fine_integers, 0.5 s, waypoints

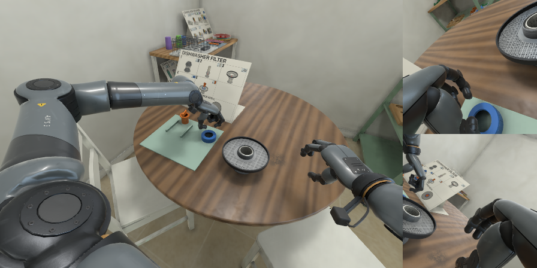R 530 -52 163, 46 31 -84, 68 48 55, 41, tips 17 18 123, 26 76 124, 6 76 124, -13 40 67. L 621 315 74, -1 -1 -100, -81 58 1, 16, tips 17 -24 108, 26 -69 108, 6 -44 75, -13 -40 66. Base. Head 32 41. Camera 122 45 528, 64 40 -66, 53 -85 0
52970,-5196,16332,12846,24583,7322,4102,1653,1828,12312,2616,7562,12442,560,7596,12446,-1311,4029,6658,62114,31538,7380,14284,-27820,-22,1618,1717,-2380,10756,2599,-6895,10850,560,-4402,7474,-1312,-4039,6639,0,0,0,5622,7158

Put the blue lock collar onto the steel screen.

52944,-5212,16352,12841,24582,7328,4146,1661,1802,12313,2590,7586,12444,560,7626,12467,-1314,4032,6645,62221,31599,6861,14354,-27848,-10,2367,1668,-1582,11657,2649,-7948,11963,560,-4551,8924,-1321,-4038,6650,4,1,-3,5616,7158
